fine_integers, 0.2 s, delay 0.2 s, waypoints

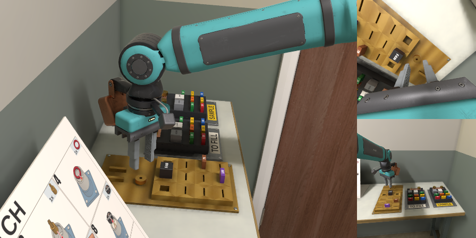R 571 -232 70, 0 0 -100, 84 54 0, 34. Camera 710 424 521, -27 -84 -46, -96 27 7
57097,-23158,6973,15143,27521,0,3352

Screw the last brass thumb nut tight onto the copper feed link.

57140,-23142,6439,15106,27547,63,3352
